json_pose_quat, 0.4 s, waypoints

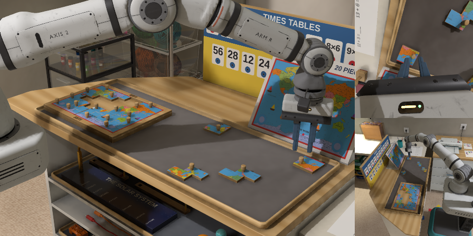R 622 -474 61, -1 1 -100, -49 87 1, 22. Base. Camera -355 -1034 667, 63 64 -44, 71 -71 0
{"arm": {"position": [0.622, -0.474, 0.061], "rotation": [0.002, 0.253, -0.967, -0.003], "gripper": 0.022}, "base": [0.000, 0.000, 0.000]}

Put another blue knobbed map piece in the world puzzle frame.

{"arm": {"position": [0.622, -0.475, 0.028]}}
